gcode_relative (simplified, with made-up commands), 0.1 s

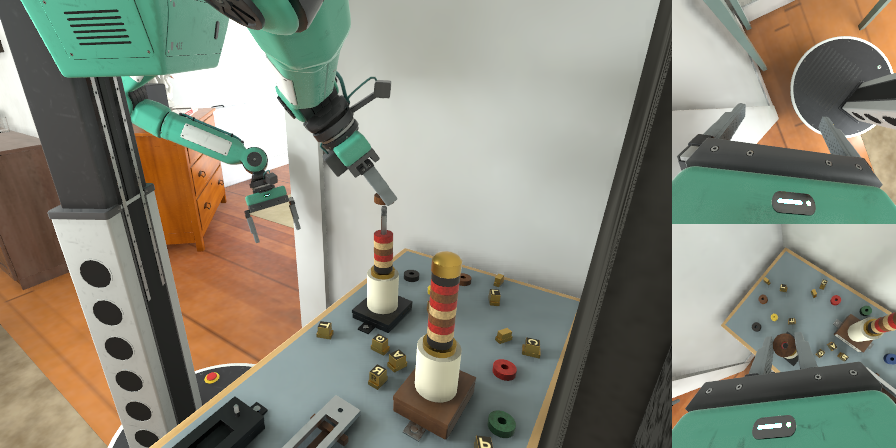R 460 -103 1026, 56 15 -82, 26 -97 1, 32. L 166 264 777, 29 -28 -92, -88 -46 -14, 110. Base. Camera 451 -747 1254, -11 91 -40, 99 10 -3

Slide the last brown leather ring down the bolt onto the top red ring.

T1 G91 G1 X-0.3 Y0.6 Z-2.2 A0.0 B0.0 C0.0 S0.4
